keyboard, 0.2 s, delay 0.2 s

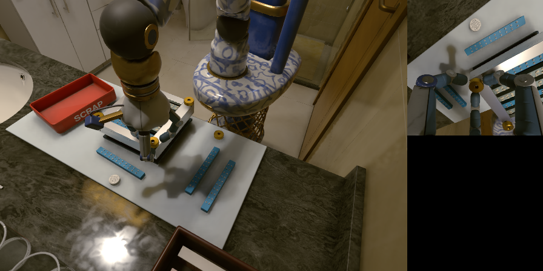R -94 399 302, -1 100 0, 0 0 100, 31, tips 0 -24 133, 21 11 133, -20 12 132. Camera 481, 3 77 64, 100 -4 0

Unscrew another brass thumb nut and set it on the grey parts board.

> x7 thumb 0 3 0 index -3 -1 0 middle 3 -3 0
